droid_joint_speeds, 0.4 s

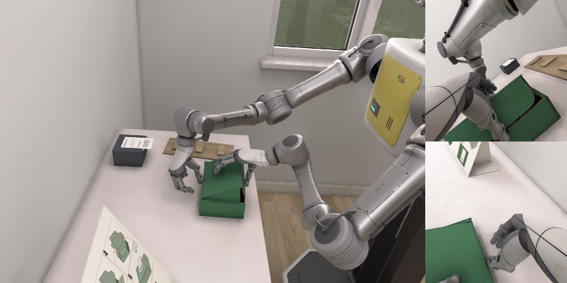R joints 55 6 -33 59 47 -86 10, 689 11 853, -48 -5 -88, 71 57 -42, 26, tips 15 27 135, 25 70 135, 7 69 135, -11 44 71. L joints 39 28 -78 115 -18 -83 85, 555 -12 888, 38 -6 -92, -91 15 -39, 98, tips 10 2 135, 25 -112 135, 6 -113 135, -11 -113 132. Torso joints 773. Base. Camera 658 918 1598, -2 -85 -53, -100 -1 6

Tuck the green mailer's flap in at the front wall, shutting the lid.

[0.00, 0.00, 0.00, 0.00, 0.00, 0.00, 0.00, 0.74, 0.002, 0.010, -0.001, 0.000, 0.000, 0.000, 0.000, 0.000, 0.000, 0.000, 0.000, 0.000, 0.14, 0.13, -0.02, 0.07, 0.26, 0.31, -0.15, 0.02, -0.002, 0.019, -0.005, 0.000, 0.000, 0.000, 0.000, 0.000, 0.000, 0.000, 0.000, 0.000, 0.000, 0.000, 0.000, 0.000]
